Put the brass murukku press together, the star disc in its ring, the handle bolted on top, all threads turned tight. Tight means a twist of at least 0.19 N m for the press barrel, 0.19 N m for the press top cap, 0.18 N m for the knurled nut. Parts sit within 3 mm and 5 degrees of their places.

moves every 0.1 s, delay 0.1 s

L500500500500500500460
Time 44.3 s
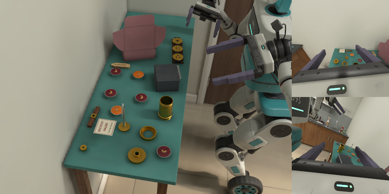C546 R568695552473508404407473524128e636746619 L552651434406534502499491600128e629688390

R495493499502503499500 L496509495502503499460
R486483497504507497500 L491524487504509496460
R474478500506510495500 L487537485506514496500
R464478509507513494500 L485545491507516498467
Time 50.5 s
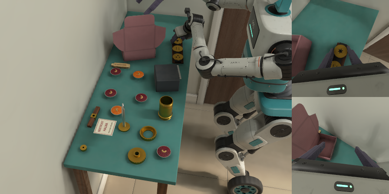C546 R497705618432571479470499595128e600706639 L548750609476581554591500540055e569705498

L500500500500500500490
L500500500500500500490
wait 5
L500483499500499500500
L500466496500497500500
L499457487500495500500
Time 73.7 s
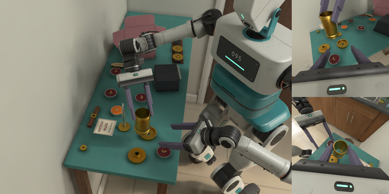C546 R502717438522570432405499468057e506709548 L520739434430553548557500582090e633719372

R513522518 L479516517501507502500
R508512509500499500500 L488509509
R503503503 L497503503
R501500500
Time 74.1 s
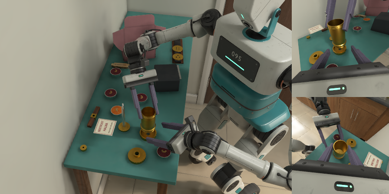C546 R506725445524570433406499466057e508712554 L513744440434550556564500577090e627722375

hold
L500500500
hold
hold
L493505502
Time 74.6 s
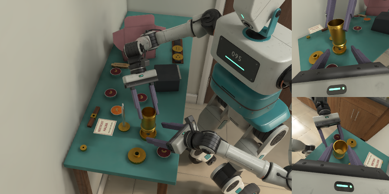C546 R507725444524571433406500466057e508712554 L513744440433550555564500577090e627722375

L487510504
L485511508
L486510510
L488509509
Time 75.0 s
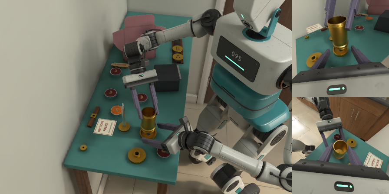C546 R507725444524571433406499466057e508712554 L508748443434550556564500577090e623724378

L491507506
L495503503
L499500501
hold
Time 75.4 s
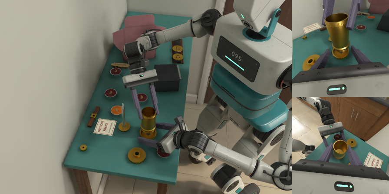C546 R507725444524571433406499466057e508712554 L505751445433550555564500577090e619726381

L500500500500500500460
L500500500500500500460
L500500500500500500460
hold
L500500500500500500460
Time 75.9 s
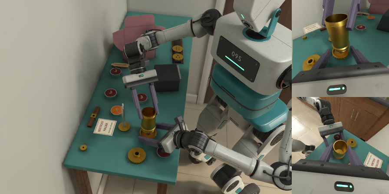C546 R507725444524571433406500466057e508712554 L505751445433550555564500577069e619726381

L500500500500500500490
L500500500500500500490
L500500500500500500490
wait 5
R500501497
R500502494
R500506495
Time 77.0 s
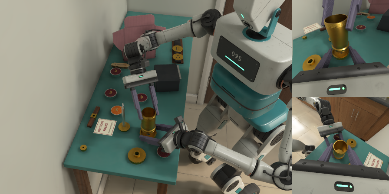C546 R507726443524571433406500466057e508712553 L505751445433550555564500577069e619726381

R500510498
R500511500
R499509501
R500508501
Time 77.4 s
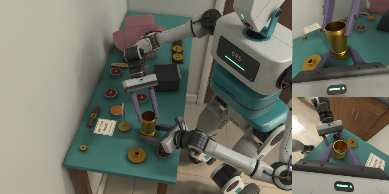C546 R507729443524571433406499466057e509714553 L505751445433550555564500577069e619726381

R500507500
R500505500
hold
hold
L500500500500500500515
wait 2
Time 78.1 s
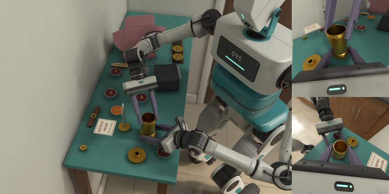C546 R507732443524571433406500466057e510714554 L505751446433550555564500577069e619726381

hold
hold
hold
R502495498
R506480495
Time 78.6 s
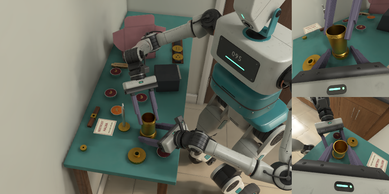C546 R507732443524571434406500466057e510714553 L505751446433550555564500577084e619726381

R511462492
R515452492500501500500
R518448493500503500500
R519448496499505500500e490481482
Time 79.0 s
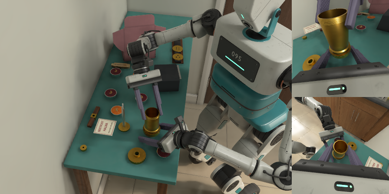C546 R512716440523571434406500467057e505707546 L505751445433550555564500577084e619726381

R522450501499509500500 L507495495
R524453505499512499500 L518487485
R525462511499515500500 L524480479499500498500
R523476518499517500500 L521477480497500495500
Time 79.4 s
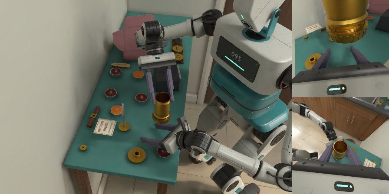C546 R522695440513571431402500482057e501697541 L510747441433550555564500577084e625722376

R517492522499515499500 L520477487494500492500
R510508520500508499500 L525481497491500488500
R505513514500503499500 L528488502490500488500
R502507506 L527496503493500491500
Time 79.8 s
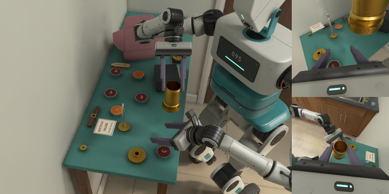C546 R528694449500571429400499499057e501696547 L520738437441564549564500577084e624713370

R500501501 L520500501496500495500
hold
L502500501
hold
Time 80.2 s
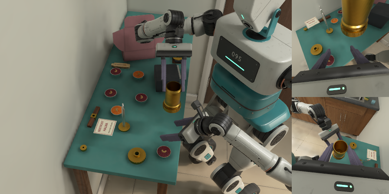C546 R528695449500571429400500500057e501697547 L526737437445570545563500577084e625712369

hold
hold
hold
R500494501e500495499 L500495500e500493499
R500486501e500487499 L500487500e500485499
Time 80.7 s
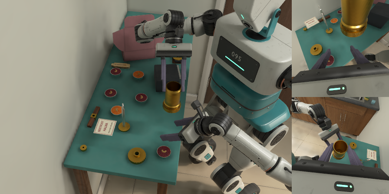C546 R528695449500571429400500500057e501696547 L527737437445570545564500577084e625711369

R501480500e500481499 L500482500e500481500
R501481500e500481500 L500483500e500482501
R500487500e500486501 L500488500e500487501
Re501495500
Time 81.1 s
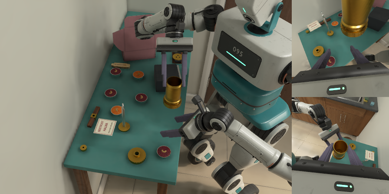C546 R529687449500571429400500500057e501689547 L526730437445570545563500577084e625703369

R500498501
hold
hold
hold
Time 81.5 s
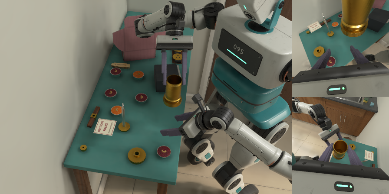C546 R529687450500571429400500500057e501689547 L526729437445570545563500577084e625703369

L500499500 B505500500
B514500500
B519500500
B514500500
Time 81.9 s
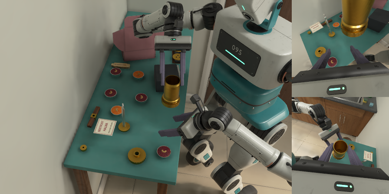C546 R526687448500571429400500500057e499689545 L523729435445570545563500577084e623703368

B505500495
B500500483
R501498501 B499500474
B499500477
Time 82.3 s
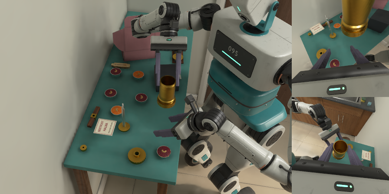C546 R521687450497571429400500504057e498689549 L519729438447570547567500574084e614703366

hold
hold
hold
hold
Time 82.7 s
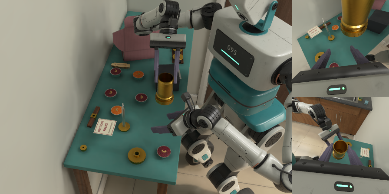C546 R521687452496571429400500506057e500689551 L518729440448570548568500573084e612703366

hold
R494503494500495500500 L500505495503499503506
R487508488500489500500 L499512490506498506500
R484518486500485500500 L496523491508497510500
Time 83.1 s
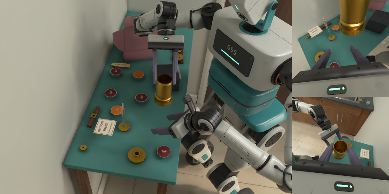C546 R519688450500571429400500501057e500689550 L518731438446567550567500574084e614704366

R485526488499483500500 L493531496510497512500
R486531490499482500500 L490530501508497510500
R487533492500482501500 L489522504505497507500
R489534494500482501500 L493511505503499504500
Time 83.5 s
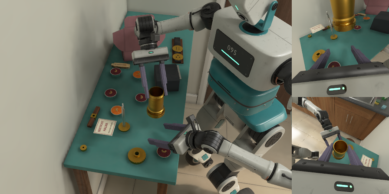C546 R512702445521571432404501471057e503699551 L514744438434551555564500577090e627713369

R491535495500482501500 L498503502501500501500
R493535496500482501500 L500500500
R494535498500483500500
R494532499500488500500 L500500500
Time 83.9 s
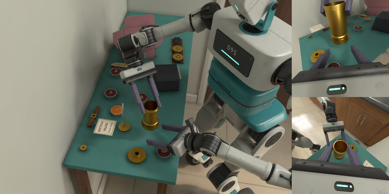C546 R508718443538571440416501446057e505704546 L513745438433550555564500577090e627714370

R496526499499494501500
R498514500
R499503500500500500500
R500499500
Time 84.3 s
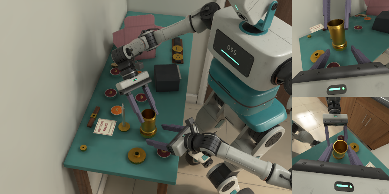C546 R507725442541570442419500442057e506706546 L513745438433550555564500577090e626714370

hold
hold
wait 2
R500505501
R500512501
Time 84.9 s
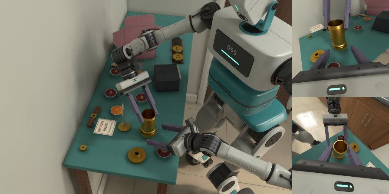C546 R507726442541570442419500442057e506707546 L513745438433550555564500577090e626714370

R500512500
R500508500
R500507500
R500506501
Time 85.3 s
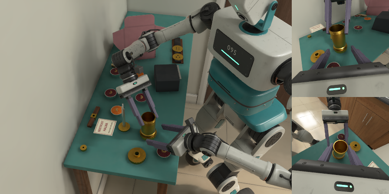C546 R507731442541570442419500442057e508708547 L513745438433550555564500577090e626714370

R499503501
R499503501
hold
hold
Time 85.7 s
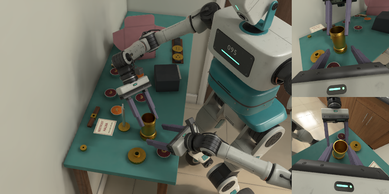C546 R507732442541570442419500442057e508709547 L513744438433550555564500577090e626714370

L493505505
L486510511
L484511513
L486510511
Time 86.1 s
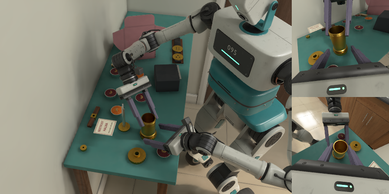C546 R507732442541570442419500442057e508709547 L509748442433550555564500577090e622717373

L488508509
L491506507
hold
L499501501
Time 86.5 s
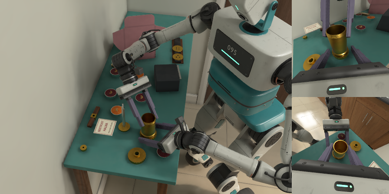C546 R507732442541570442419500442057e508709547 L505750445433550555564500577090e618719376

hold
L500500500500500500460
L500500500500500500460
L499500499500500500460
L499500499500500500460
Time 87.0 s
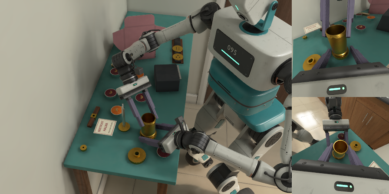C546 R507732442541570442419500442057e508709547 L505750445433550555564500577069e618719376

L500500500500500500490
L500500500500500500490
L500500500500500500490
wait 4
R500504500501500500510
hold
hold
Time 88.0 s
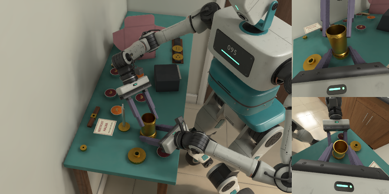C546 R507732442541570442419500442057e508708546 L505750445433550555564500577070e618719376

hold
hold
hold
R500500500502500502500
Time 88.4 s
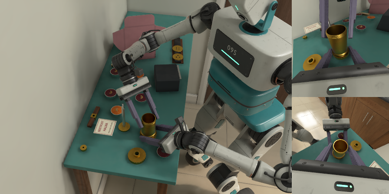C546 R507733442541571443419500442067e508709547 L505751445433550555564500577070e618719376

R499500501507500506500
R500499501511500509500
R500499501514500510500
R499500501515500511500
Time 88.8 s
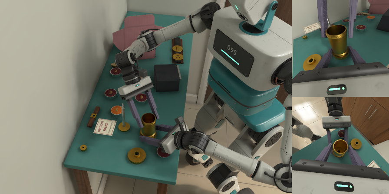C546 R507732443534581452419500442067e506705544 L505751445433550555564500577070e618719376

R499501501516500511500
R499501501516500511500
R499501501515500511500 L500500500
R500502502515500511500
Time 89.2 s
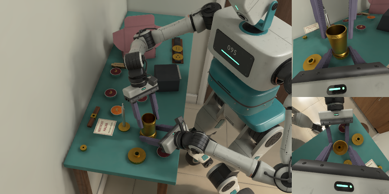C546 R506733443518595475419500442067e501695530 L505751445433550555564500577069e618719376

R500502501515500511500e496474474
R499502501514500511500e496469476
R499502501512500509500e498471479
R500502501508500506500
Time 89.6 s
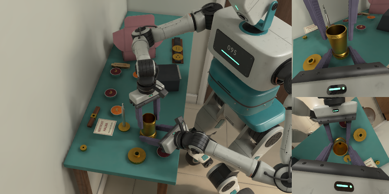C546 R506734444503600496418500442067e500684519 L505751445433550555564500577069e618719376

R500500501504500503500
hold
hold
R500500499499500500460
R500500499500500500460
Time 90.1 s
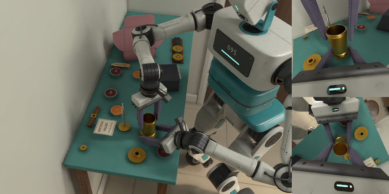C546 R506734444500600500418500442067e500682517 L505751445433550555564500577069e618719376

R500500500500500500460
R500500500500500500460
R500500500500500500490
R500500500500500500490
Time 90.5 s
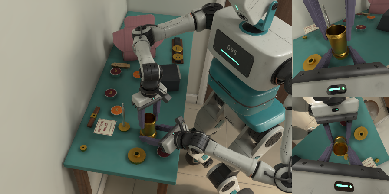C546 R506734444500600500418500442057e500682517 L505751445433550555564500577069e618719376

R500500500500500500490
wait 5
R500500500500522500500e498490501
R500500500500545500500
R500500500500553500500
R500500500500554500500
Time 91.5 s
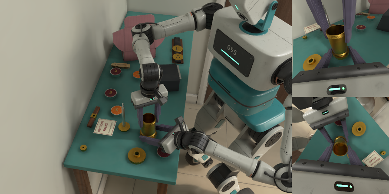C546 R506734444500600500402500482057e500680517 L505751445433550555564500577069e618719376

R500500500500554500500e498492503
R500500500500554500500
R500500500500554500500
R500500500500554500500
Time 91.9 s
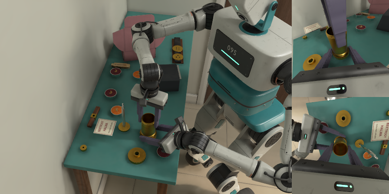C546 R506734444500600500419500559057e499679518 L505751445433550555564500577069e618720376

R501500500500554500500
R501500500500554500500
R501500500500554500500e500500501
R500500500500554500500e499493500
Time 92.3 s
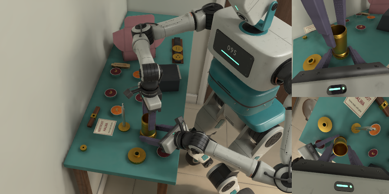C546 R506734444500600500477500597057e500680517 L505751445433550555564500577069e618720376

R500500500500554500500
R500500500500554500500
R500500500500554500500
R500500500500550500510
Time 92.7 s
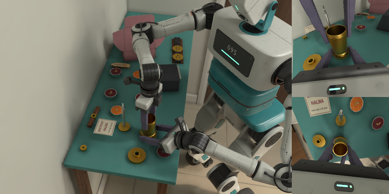C546 R506734444500600500564500577057e500680518 L505751445433550555564500577069e618719376

R500500500500534500500
R500500500500516500500
R500500500500506500500
hold
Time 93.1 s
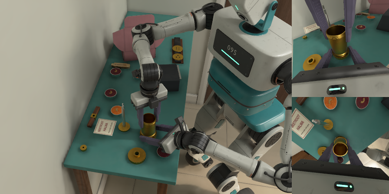C546 R506734444500600500590500544057e500680518 L505751445433550555564500577069e618719376

hold
hold
hold
R500500500500477500500
R500499500500454500500
